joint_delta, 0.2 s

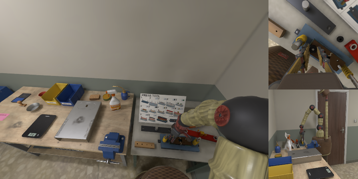R joints 17 -6 40 119 0 26 -53, 375 -102 938, 0 0 -100, 60 -80 0, 27. Torso joints 255. Base. Camera 57 194 1752, 73 3 -68, 5 -100 0

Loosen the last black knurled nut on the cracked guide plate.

R499502500498499500222489 B500500500
